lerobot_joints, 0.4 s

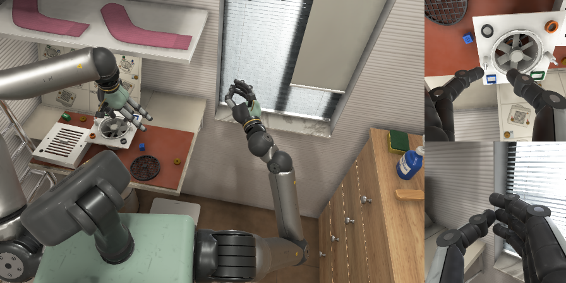R joints 19 37 9 129 -37 -32 149, 635 -261 230, 95 30 10, 30 -95 8, 0, tips 0 -8 145, 23 2 146, 0 6 147, -23 2 146. L joints 145 17 -126 96 -70 43 54, 542 124 172, 12 3 -99, 29 96 7, 28, tips 0 24 145, 23 -101 131, 0 -22 146, -23 -101 131. Torso joints 565. Base. Camera -184 -181 944, 63 -1 -77, 2 -100 2
{"right_j1.pos": 18.6, "right_j2.pos": 36.9, "right_j3.pos": 9.3, "right_j4.pos": 129.5, "right_j5.pos": -37.2, "right_j6.pos": -32.2, "right_j7.pos": 148.7, "right_grip.pos": 0, "right_thumb_x.pos": 0.0, "right_thumb_y.pos": -7.9, "right_thumb_z.pos": 144.5, "right_index_x.pos": 23.0, "right_index_y.pos": 2.2, "right_index_z.pos": 145.7, "right_middle_x.pos": 0.0, "right_middle_y.pos": 6.4, "right_middle_z.pos": 147.4, "right_ring_x.pos": -23.0, "right_ring_y.pos": 2.2, "right_ring_z.pos": 145.7, "left_j1.pos": 145.4, "left_j2.pos": 17.2, "left_j3.pos": -125.7, "left_j4.pos": 95.5, "left_j5.pos": -70.2, "left_j6.pos": 43.1, "left_j7.pos": 53.6, "left_grip.pos": 22, "left_thumb_x.pos": 0.0, "left_thumb_y.pos": 23.7, "left_thumb_z.pos": 145.1, "left_index_x.pos": 23.0, "left_index_y.pos": -100.6, "left_index_z.pos": 131.0, "left_middle_x.pos": 0.0, "left_middle_y.pos": -22.0, "left_middle_z.pos": 146.5, "left_ring_x.pos": -23.0, "left_ring_y.pos": -100.7, "left_ring_z.pos": 130.9, "t1.pos": 565.2, "forward.pos": 0.0, "left.pos": 0.0, "turn_left.pos": 0.0}

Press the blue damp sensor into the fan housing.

{"right_j1.pos": 18.8, "right_j2.pos": 36.9, "right_j3.pos": 9.3, "right_j4.pos": 129.5, "right_j5.pos": -37.3, "right_j6.pos": -32.2, "right_j7.pos": 148.9, "right_grip.pos": 0, "right_thumb_x.pos": 0.0, "right_thumb_y.pos": -5.2, "right_thumb_z.pos": 143.6, "right_index_x.pos": 23.0, "right_index_y.pos": 1.9, "right_index_z.pos": 145.6, "right_middle_x.pos": 0.0, "right_middle_y.pos": 3.3, "right_middle_z.pos": 146.2, "right_ring_x.pos": -23.0, "right_ring_y.pos": 1.9, "right_ring_z.pos": 145.6, "left_j1.pos": 144.5, "left_j2.pos": 10.4, "left_j3.pos": -127.4, "left_j4.pos": 100.1, "left_j5.pos": -67.5, "left_j6.pos": 48.0, "left_j7.pos": 36.5, "left_grip.pos": 23, "left_thumb_x.pos": 0.0, "left_thumb_y.pos": 24.0, "left_thumb_z.pos": 145.2, "left_index_x.pos": 23.0, "left_index_y.pos": -103.7, "left_index_z.pos": 128.0, "left_middle_x.pos": 0.0, "left_middle_y.pos": -22.5, "left_middle_z.pos": 146.6, "left_ring_x.pos": -23.0, "left_ring_y.pos": -103.7, "left_ring_z.pos": 128.0, "t1.pos": 564.5, "forward.pos": 0.1, "left.pos": 0.0, "turn_left.pos": 0.0}
